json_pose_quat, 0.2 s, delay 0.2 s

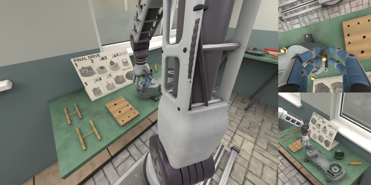R 671 -192 131, -7 -4 -100, 20 98 -5, 20, tips 18 -18 146, 18 18 147, -18 18 147, -18 -18 147. Base. Head -39 40. Camera 303 136 490, 59 -48 -64, -63 -77 0
{"arm": {"position": [0.671, -0.192, 0.131], "rotation": [0.034, -0.102, -0.994, 0.024], "gripper": 0.020, "thumb": [0.018, -0.018, 0.146], "index": [0.018, 0.018, 0.147], "middle": [-0.018, 0.018, 0.147], "ring": [-0.018, -0.018, 0.147]}, "base": [0.000, 0.000, 0.000], "head": [-0.685, 0.699]}

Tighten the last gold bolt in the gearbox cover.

{"arm": {"position": [0.669, -0.192, 0.127], "rotation": [0.033, -0.163, -0.986, 0.021], "gripper": 0.005, "thumb": [0.018, -0.012, 0.146], "index": [0.018, 0.011, 0.147], "middle": [-0.018, 0.012, 0.147], "ring": [-0.018, -0.010, 0.147]}}
